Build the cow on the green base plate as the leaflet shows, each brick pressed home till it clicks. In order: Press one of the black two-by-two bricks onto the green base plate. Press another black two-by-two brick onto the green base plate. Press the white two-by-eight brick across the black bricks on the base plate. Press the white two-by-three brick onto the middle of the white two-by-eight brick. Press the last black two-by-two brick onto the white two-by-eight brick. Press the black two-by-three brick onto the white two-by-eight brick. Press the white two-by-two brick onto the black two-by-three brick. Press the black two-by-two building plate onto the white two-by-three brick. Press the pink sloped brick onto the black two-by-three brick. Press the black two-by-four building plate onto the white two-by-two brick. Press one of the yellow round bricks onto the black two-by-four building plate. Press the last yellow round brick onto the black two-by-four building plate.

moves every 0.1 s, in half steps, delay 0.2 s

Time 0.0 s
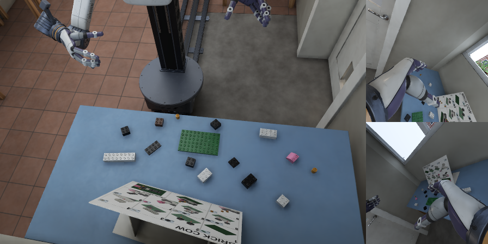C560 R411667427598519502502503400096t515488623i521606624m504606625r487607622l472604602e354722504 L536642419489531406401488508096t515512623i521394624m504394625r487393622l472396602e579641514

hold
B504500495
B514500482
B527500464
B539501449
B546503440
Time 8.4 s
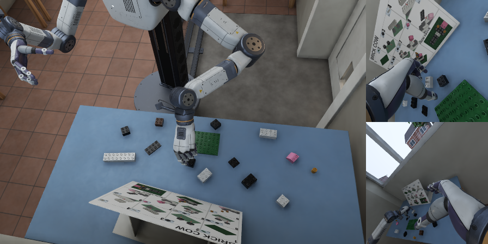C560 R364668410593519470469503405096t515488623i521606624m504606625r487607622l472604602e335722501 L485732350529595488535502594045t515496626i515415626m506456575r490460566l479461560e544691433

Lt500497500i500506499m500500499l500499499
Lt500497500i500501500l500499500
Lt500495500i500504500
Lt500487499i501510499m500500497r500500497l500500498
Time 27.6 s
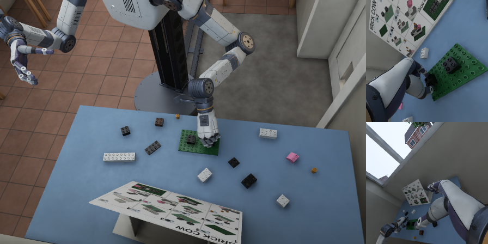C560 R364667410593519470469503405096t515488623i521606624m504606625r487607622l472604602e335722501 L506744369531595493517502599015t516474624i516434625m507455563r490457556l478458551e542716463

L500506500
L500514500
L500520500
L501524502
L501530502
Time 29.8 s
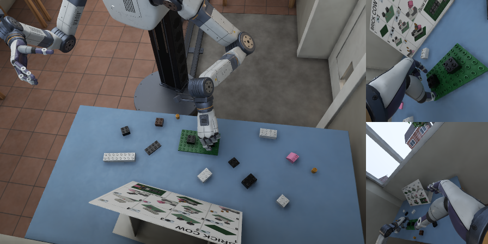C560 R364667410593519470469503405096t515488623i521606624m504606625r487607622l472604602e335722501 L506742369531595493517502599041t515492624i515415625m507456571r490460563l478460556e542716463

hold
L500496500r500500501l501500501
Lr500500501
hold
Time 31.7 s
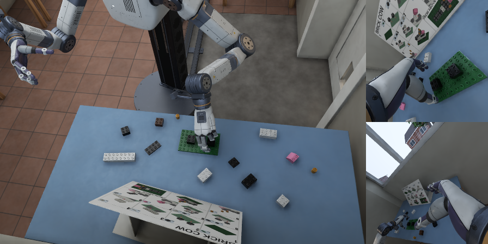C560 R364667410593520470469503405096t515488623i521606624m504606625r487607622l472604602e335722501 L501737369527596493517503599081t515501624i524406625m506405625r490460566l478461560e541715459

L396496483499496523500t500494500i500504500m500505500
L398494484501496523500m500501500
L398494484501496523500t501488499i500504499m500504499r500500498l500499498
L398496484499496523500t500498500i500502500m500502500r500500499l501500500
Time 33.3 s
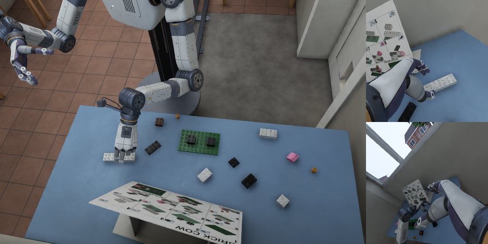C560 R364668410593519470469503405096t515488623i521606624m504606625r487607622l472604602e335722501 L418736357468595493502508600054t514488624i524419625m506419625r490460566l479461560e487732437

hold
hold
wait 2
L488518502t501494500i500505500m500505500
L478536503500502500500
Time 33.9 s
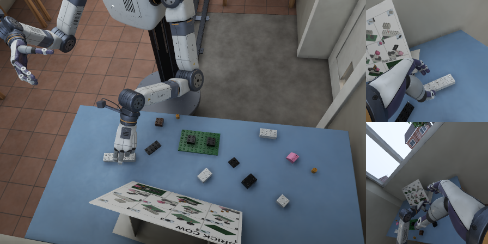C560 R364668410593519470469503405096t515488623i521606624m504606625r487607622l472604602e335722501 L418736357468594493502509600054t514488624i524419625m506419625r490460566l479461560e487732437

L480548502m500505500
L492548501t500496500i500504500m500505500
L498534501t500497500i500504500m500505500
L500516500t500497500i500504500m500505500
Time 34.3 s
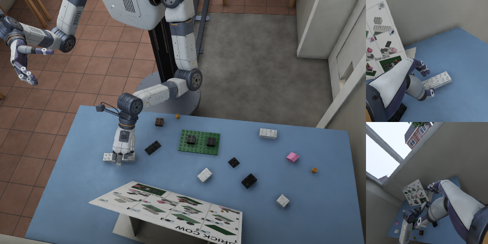C560 R364668410593519470469503405096t515488623i521606624m504606625r487607622l472604602e335722501 L414744358468594493503509600043t515482624i524424625m506424625r490460566l479461560e485734439

Lt500497500i500504500m500505500
Lt500497500i500504500m500505500
Lt500497500i500504500m500505500
Lt500496500i500504500m500505500
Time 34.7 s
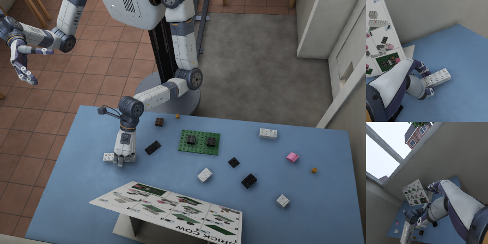C560 R364667410593519470469503405096t515488623i521606624m504606625r487607622l472604602e335722501 L414747358468594493503509600033t515479624i524429625m506431625r490460566l479461560e486735441

Lt500501500i500504500m500501500
Li500501500
Lt501486497i499505499m500507497r500500499l500500499
Lt502471491i498511496m499514494r500500497l500500497
L500496500t504462485i498517494m499518491l501500497
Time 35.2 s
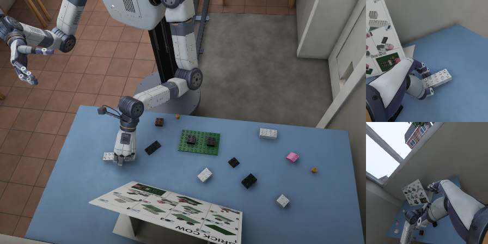C560 R364667410593519470469503405096t515488623i521606624m504606625r487607622l472604602e335722501 L414747358467594493503509600030t515479624i524433625m506434626r490460566l479461560e486735441

L503480501t503464486m499518492r500500497
L511462501i498517494m499519492r500500497l501499497
L542460507500502500500
L576468513500504500500r500500497l500500498
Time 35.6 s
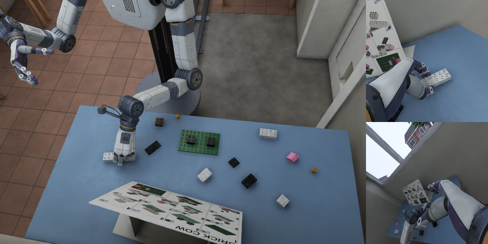C560 R364668410593519470469503405096t515488623i521606624m504606625r487607622l472604602e335722501 L414746358467594493503509600025t516475624i523434625m506435625r490460563l479461557e486734441

L596480517500506500500m500518492r500499497l500500498
L602488517500508500500
L604492517500508500500
L602494517500506500500r500499498l500499498
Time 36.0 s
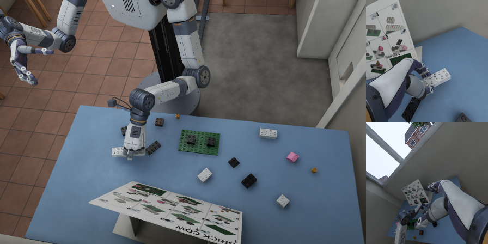C560 R364667410593519470469503405096t515488623i521606624m504606625r487607622l472604602e335722501 L428739360467594493506509599025t516475624i523434625m505435625r490460559l479460554e496734442

L602494517500506500500
L604494517502506499500
L602492517502506499500r499499499l500499499
L602492517500506500500
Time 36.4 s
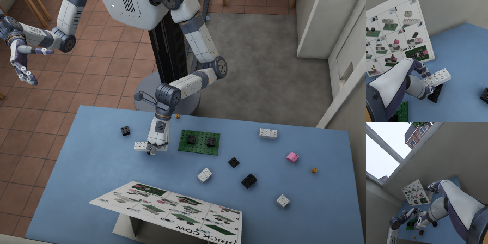C560 R364668410593519470469503405096t515488623i521606624m504606625r487607622l472604602e335722501 L450738364467594495511509599025t516475624i523434625m505435625r490458557l478459552e515731450

L602492517500508500500
L602494517
L604494517500506500500
L597496515500506500500
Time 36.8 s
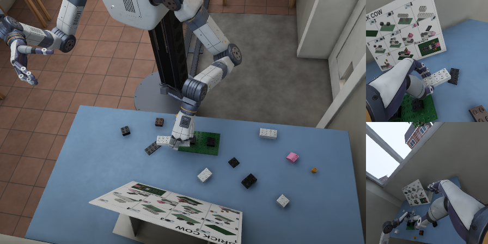C560 R364667410593519470469503405096t515488623i521606624m504606625r487607622l472604602e335722501 L472736367467594497515509598025t516475624i523434625m505435625r490458556l478458551e530725460

L573506512502506499500
L542518507
L520516502
Lt502464485r500499500
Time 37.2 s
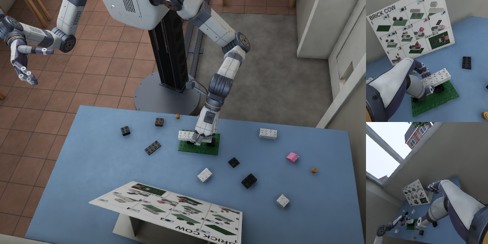C560 R364667410593519470469503405096t515488623i521606624m504606625r487607622l472604602e335722501 L492736371466594498520509598025t516475624i523434625m505435625r490458556l478458551e539720469

hold
hold
hold
L500506500500504500500
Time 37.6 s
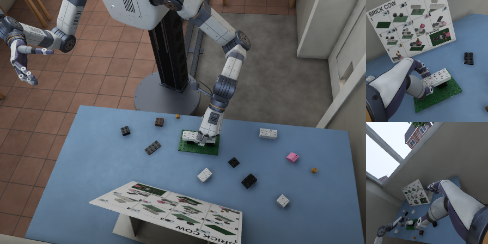C560 R364668410593519470469503405096t515488623i521606624m504606625r487607622l472604602e335722501 L495738371467594499520508598025t515475624i523434625m505435625r490457556l478458551e539720470

L500512500500506500500
L500512500502504499500
L500508500
hold
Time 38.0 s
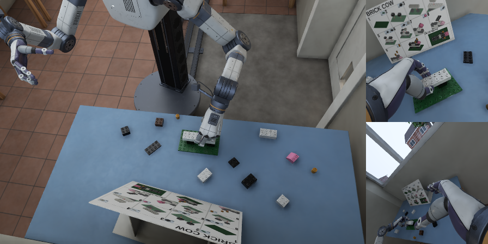C560 R364667410593519470469503405096t515488623i521606624m504606625r487607622l472604602e335722501 L495739371467594500522508597025t515475624i523434625m505435625r490457556l478458551e539720470

L500502500
hold
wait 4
L499500503500498500500
hold
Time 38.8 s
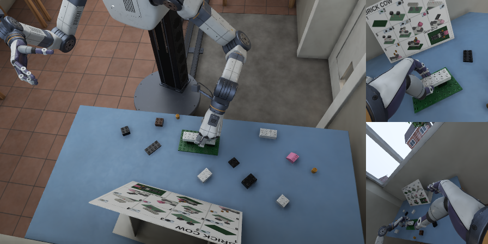C560 R364667410593519470469503405096t515488623i521606624m504606625r487607622l472604602e335722501 L495740371467594501523507597025t515475624i523434625m505435625r490457556l478458551e539720470

L498500501502498499500
hold
hold
hold
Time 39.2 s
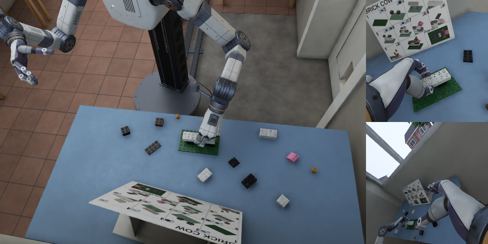C560 R364667410593519470469503405096t515488623i521606624m504606625r487607622l472604602e335722501 L494740371467594501521506597025t515475624i523434625m505435625r490457556l478458551e539720470

L500500500498500501500
L500500500496500499500t502465486
hold
hold
hold
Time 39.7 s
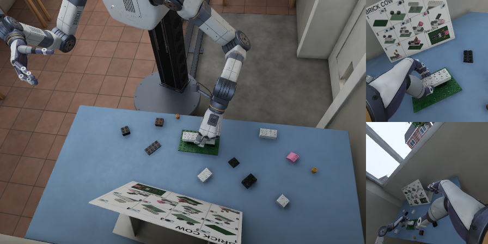C560 R364668410593519470469503405096t515488623i521606624m504606625r487607622l472604602e335722501 L494740371467594500521508597025t515475624i523434625m505435625r490457556l478458551e539720470

L500502500
L500506500
L500514500
L500524500
L500532500500500500500
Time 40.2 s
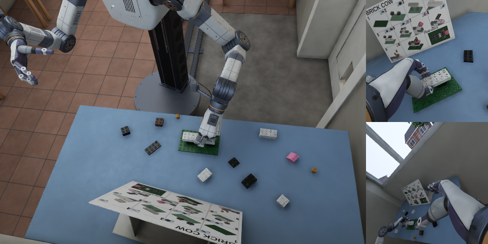C560 R364667410593519470469503405096t515488623i521606624m504606625r487607622l472604602e335722501 L494741371467595499521508597025t515475624i523434625m505435625r490457556l478458551e538720471

L500540500
L502538499t504464485
hold
hold
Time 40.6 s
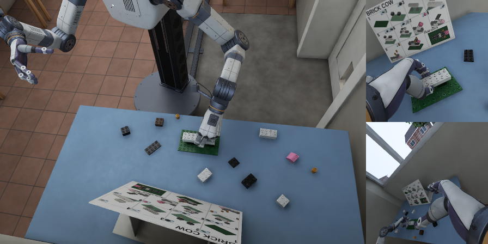C560 R364667411593519470469503405096t515488623i521606624m504606625r487607622l472604602e335722501 L494742371467594497521510597025t515475624i523434624m506435625r490457556l478458551e538721471

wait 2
L500516500t501481495i499508498m500509497
L500502500t499500500i500501500m500501500
L500500500t500502500i500498500m500498500
Lt500504500i500496500m500496500
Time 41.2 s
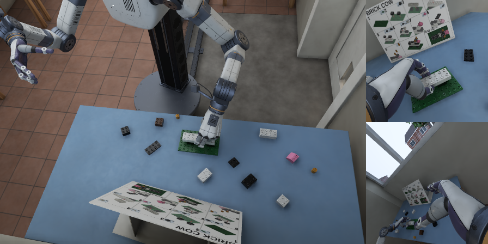C560 R364667411593519470469503405096t515488623i521606624m504606625r487607622l472604602e335722501 L494742371467594498522510597025t516475624i523434624m506435625r490457556l478458551e538721471

L499498503t500506500i500491500m500490500r500501502l500501501
Li500491500m500490500r500500504l501503503
Lt499503500i501495500m500494500r500501504l501502505
Lt499500500r500501503
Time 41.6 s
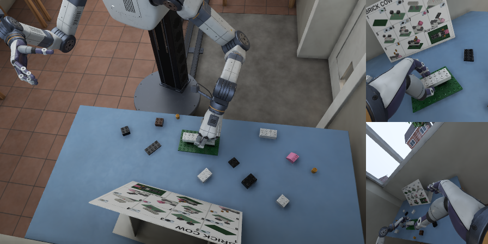C560 R364667410593519470469503405096t515488623i521606624m504606625r487607622l472604602e335722501 L494742371467595499521508597032t516479624i523431625m506432625r490457556l478458551e538721471

Lr500503504l500500502
Li500500501r500502504l500499503
L500496500t500505501i500495501m500495501
L500480500m500495500r500500502l500500503
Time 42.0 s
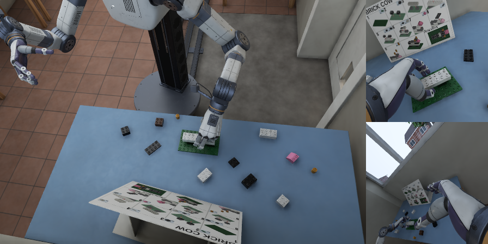C560 R364667410593519470469503405096t515488623i521606624m504606625r487607622l472604602e335722501 L494742371467595499521508597044t515483624i524424625m506424625r490458561l479461555e538721471

L501462497500498500500t500504500r500500502
L501448485500488500500
L503448472500478500500l501500501
L505468463500472500500
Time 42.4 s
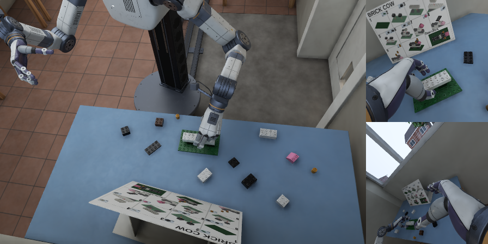C560 R364667410593519470469503405096t515488623i521606624m504606625r487607622l472604602e335722501 L495737371467595499521509597052t515487625i524419626m506419625r490460565l478461559e539720470

L505492458500466500500
L505504456500464500500
L507506456498464501500
L506506454498464501500
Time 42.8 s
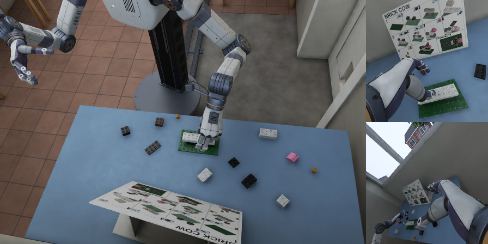C560 R364667410593519470469503405096t515488623i521606624m504606625r487607622l472604602e335722501 L495730363468594492501508600053t515487624i524419626m506419625r490460566l479461560e538719463

L505508456500464500500
L505508456500464500500
L504506455500464500500
L506506454500464500500
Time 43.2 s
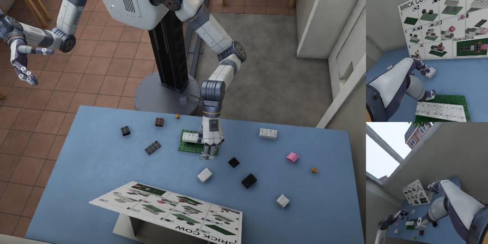C560 R364667410593520470469503405096t515488623i521606624m504606625r487607622l472604602e335722501 L497732353471594484474509596053t515487624i524419626m506419625r490460566l479461560e532722456

L507506456500466500500
L505506456500466500500
L503506457498466501500
L502516468499474498500
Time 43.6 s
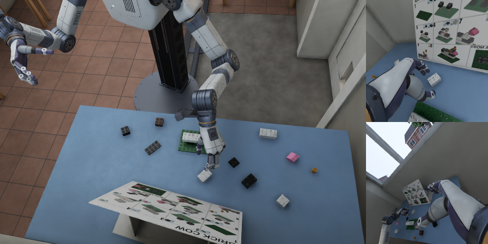C560 R364667410593520470469503405096t515488623i521606624m504606625r487607622l472604602e335722501 L498733343476594477450508586053t515487624i524419626m506419625r490460566l479461560e525724448

L502522480499484498500
L502516493
hold
L500502500
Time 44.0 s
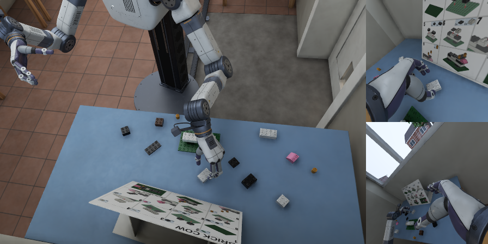C560 R364668410593519470469503405096t515488623i521606624m504606625r487607622l472604602e335722501 L499735337481594473436509576053t515487624i524419626m506419625r490460566l479461560e517725441

hold
hold
hold
L498520501t500495500i500505499m500505500
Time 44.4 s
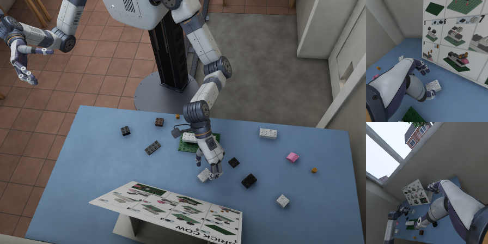C560 R364667410593519470469503405096t515488623i521606624m504606625r487607622l472604602e335722501 L499737336481594472434509575053t515487624i524419626m506419625r490460566l479461560e517725442

L498540501
L497552499t500495500i500505500m500505500
L497548499t500496500i500504500m500504500e500508513
L498534501t500496500i500504500m500504500e503504510
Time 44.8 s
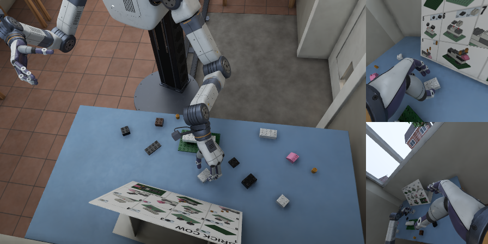C560 R364667410593519470469503405096t515488623i521606624m504606625r487607622l472604602e335722501 L498742336481594472435509575045t515483624i524424625m506423625r490460566l479461560e516727443

L500514500t500496500i500504500m500504500e501502504
Lt500496500i500504500m500504500e498502501
Lt500496500i500504500m500504500
Lt500496500i500504500m500504500
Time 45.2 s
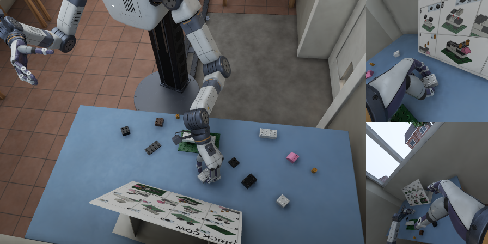C560 R364667410593519470469503405096t515488623i521606624m504606625r487607622l472604602e335722501 L498748336481594472435509575035t515479624i524428625m506428625r490460566l479461560e516728445

Lt500496500i500504500m500504500
Lt500501500i500499500m500504500
Lt500494499i499502500m500502500
Lt501482495i499507498m500506497r500500497l500500498
Lt503471490i498513496m500511495
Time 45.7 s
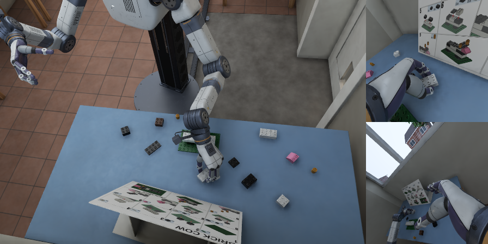C560 R364667410593519470469503405096t515488623i521606624m504606625r487607622l472604602e335722501 L498748336481594472435509575029t515476625i524432625m506432625r490460566l479461560e516728445

L500496500t503471490i498514496m500513494r500500497l501500497
L500478500500502500500i498515496m499514495r500500497
L499456504500504500500r500500497l501499498
L500442519500514500500r500500497l500500498
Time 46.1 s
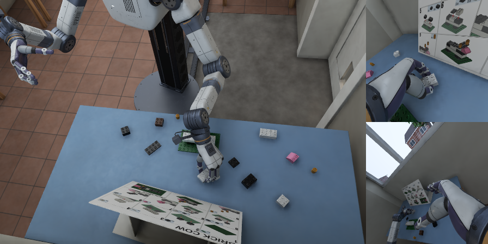C560 R364667410593519470469503405096t515488623i521606624m504606625r487607622l472604602e335722501 L498748336481594472435509575026t515473624i523432625m506433625r490460564l479461557e516728445

L498442534500524500500r500500497l500500498
L500458544500532500500
L499480549500536500500r500499497l500499498
L498490551500540500500
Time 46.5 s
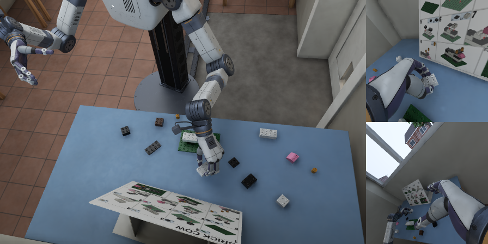C560 R364668410593519470469503405096t515488623i521606624m504606625r487607622l472604602e335722501 L498737340478594474442509581026t515474624i523433625m505433625r490460560l479460555e521725445

L498490551500540500500
L498490551500538500500r500499499l500499498
L498492551503538501500
L499492551503538501500
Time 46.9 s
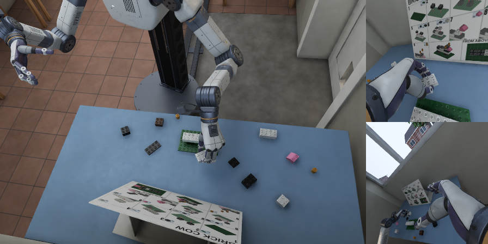C560 R364667410593519470469503405096t515488623i521606624m504606625r487607622l472604602e335722501 L497734351473594481467510594026t515474624i523433625m505433625r490460558l478459553e531723455

L499490551500538500500t502472490r499499499
L498492551500538500500
L497494549500536500500
L499506536500528500500r500498499
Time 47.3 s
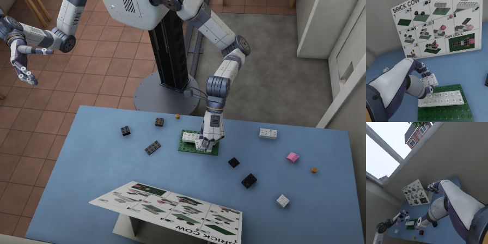C560 R364668410593519470469503405096t515488623i521606624m504606625r487607622l472604602e335722501 L497732362468594489494509599026t515474624i523433625m505433625r490459557l478458551e538719464

L499516523501518502500
L499516511
L501506502500502500500
L500500500
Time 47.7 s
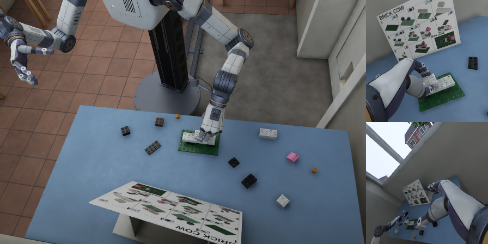C560 R364667410593519470469503405096t515488623i521606624m504606625r487607622l472604602e335722501 L497733370467594496515509598026t515474624i523433625m505433625r490457556l478458551e542717470

hold
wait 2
L500506500501502502500
L500510500501504504500
L500510500
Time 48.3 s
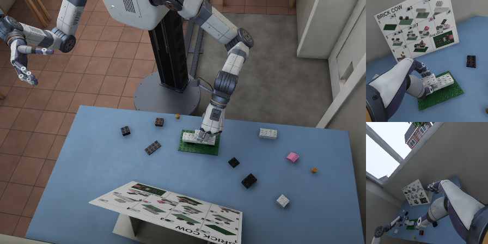C560 R364667410593519470469503405096t515488623i521606624m504606625r487607622l472604602e335722501 L497733371467594496516509598026t515474624i523433625m505433625r490457556l478458551e542717470

L500506500
L498504501
hold
hold
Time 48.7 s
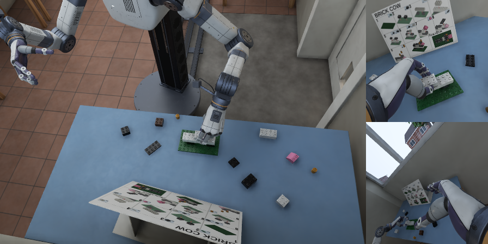C560 R364667410593519470469503405096t515488623i521606624m504606625r487607622l472604602e335722501 L496735371465594497517509598026t515474624i523433625m505433625r490457556l478458551e541718471

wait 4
L502504499
L502508499
L500516500
L500522500
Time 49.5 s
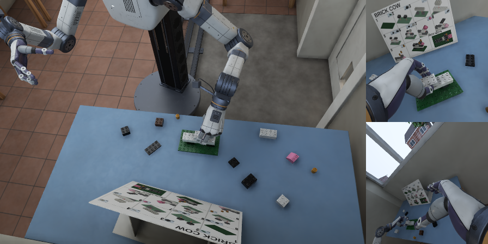C560 R364667410593519470469503405096t515488623i521606624m504606625r487607622l472604602e335722501 L496736371465594497517509598026t515474624i523433625m505433625r490457556l478458551e541718471

L500530500
L500538500
hold
hold
